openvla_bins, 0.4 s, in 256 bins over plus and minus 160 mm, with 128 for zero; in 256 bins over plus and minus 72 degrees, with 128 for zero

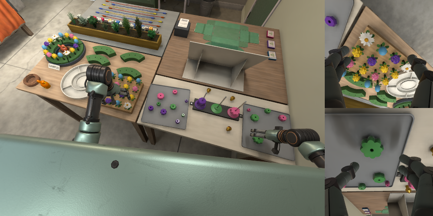R 545 149 750, 7 15 99, -97 -21 10, 77, tips 0 -47 146, 12 46 147, -12 46 146. L -247 -47 738, -4 34 94, -94 30 -15, 112, tips 0 65 145, 12 -64 147, -12 -64 147. Base. Camera 815, 0 -44 -90

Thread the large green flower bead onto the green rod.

140 139 134 128 128 129 156 128 128 128 128 128 128 128 128 128 128 128 128 128 128 128 227 128 128 128 128 128 128 128 128 128 128 128 128
